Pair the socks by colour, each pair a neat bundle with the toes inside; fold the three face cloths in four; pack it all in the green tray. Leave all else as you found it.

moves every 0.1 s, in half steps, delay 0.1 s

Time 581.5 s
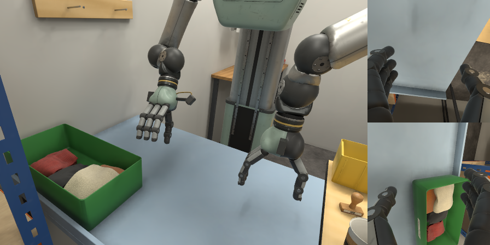C526 R486583391488584447464447423116t500433645i523566647m500567647r477567647e482545508 L558591355492599487588501453113t500566646i523435647m500435647r477435647e621475345

R534506526502488499500m500505499e496494516 L508490514495532496500r500493500
R534506526500488500500t500495499i500504500m500503500e498496520 L510490513496532498500t500506500m500497500
R532508527500488500500r500501500e496496521 L511490514496530498500e515502502
R531508528500490500500e495494519 L510490513495528496500e519512505
R527506526500490500500t500499500e494492517 L509492511498526497500
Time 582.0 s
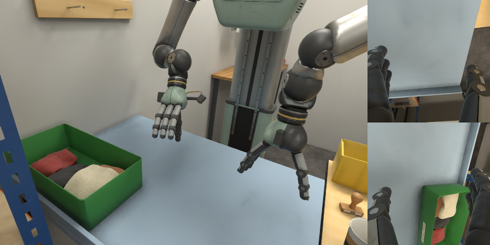C526 R495585398494584447473447419126t500425645i523574646m500575646r477574646e480543514 L561589358491598485571496429126t500576645i523426647m500426647r477426647e623473346

R520506523502492499500e494492513 L509494511498520497500
R515504517500494500500e496494509 L505494509496514498500
R508502509500496500500e499498505 L501496506497508499500
R503500505
L501498502
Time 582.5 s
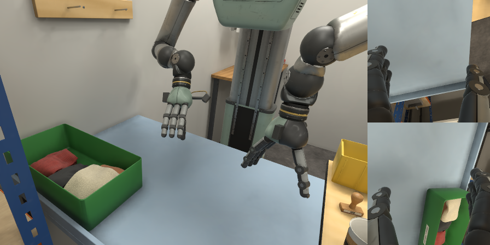C526 R499587402497585447478448418126t500424645i523574647m500574646r477574646e478541518 L562588360490598485560493420126t500576645i523426647m500426647r477426647e625474346

hold
hold
hold
hold
hold
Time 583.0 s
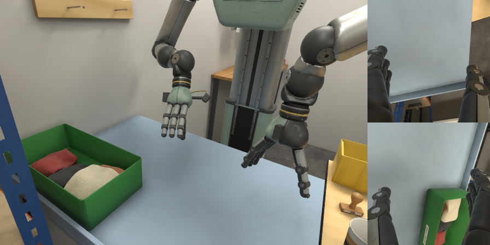C526 R499587402497585447478448418126t500424645i523574647m500574646r477574646e478541517 L562588360490598485560494420126t500576645i523426647m500426647r477426647e625473346

hold
hold
hold
hold
hold
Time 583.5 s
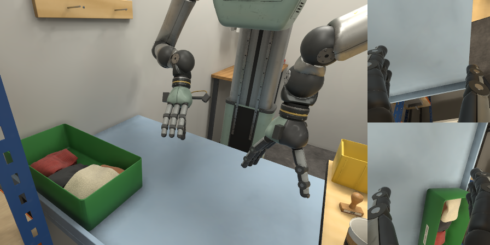C526 R499587402497585447478448418126t500424645i523574647m500574646r477574646e478541517 L562588360490598485560494420126t500576645i523426647m500426647r477426647e625473346

done
